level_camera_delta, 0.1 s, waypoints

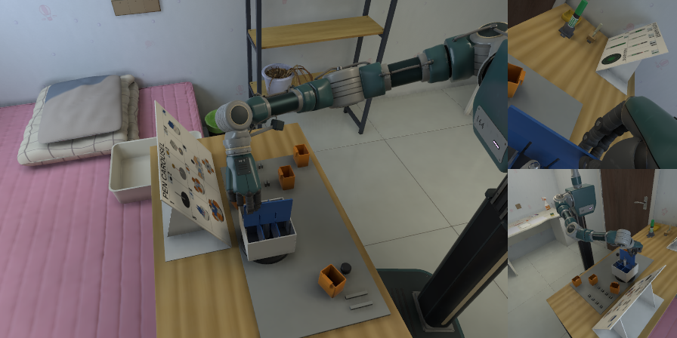R -18 672 543, 2 100 -7, 19 -7 -98, 0, tips 15 39 124, 24 52 125, 6 52 125, -10 43 56, -22 42 50. Base. Camera 884, -1 71 71, 100 2 0

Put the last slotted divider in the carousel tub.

R500518500499497496500t502514495i498492497m500495497r500499500l501499501 B500501500
